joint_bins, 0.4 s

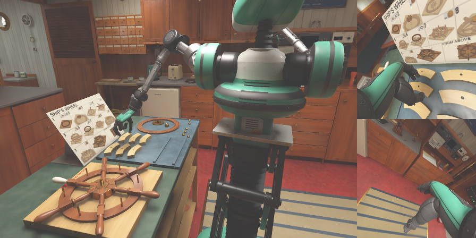R joints 91 0 -47 62 36 -101 41, 596 14 471, 0 0 -100, 100 0 0, 96, tips 15 -12 123, 21 106 124, 4 106 125, -13 107 122, -28 104 102. L joints 128 45 113 113 21 -4 -127, -43 656 105, -1 0 -100, 77 -64 0, 43, tips 15 -18 124, 24 -76 126, 6 -75 125, -10 -40 66, -21 -39 60. Torso joints 375. Base. Camera -876 -70 558, 85 40 -34, 42 -91 -2

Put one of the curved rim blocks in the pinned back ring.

128 128 128 128 128 128 128 255 128 128 128 128 128 128 128 128 128 128 128 128 128 128 128 162 151 127 94 76 101 75 113 128 128 128 128 128 128 128 128 128 128 128 128 128 128 128 128 128 128 128
